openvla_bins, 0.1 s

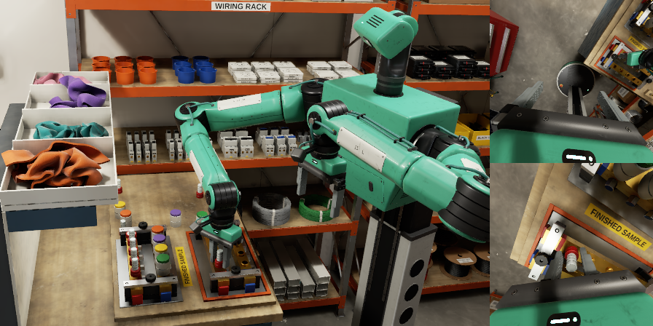R -71 276 1619, -5 90 43, -80 -29 52, 34. L 171 88 1339, -6 90 43, -55 -39 74, 110. Base. Camera 1039, 6 -90 -43

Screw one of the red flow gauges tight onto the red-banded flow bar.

128 128 128 131 90 110 81 128 128 128 128 128 128 255 128 128 128
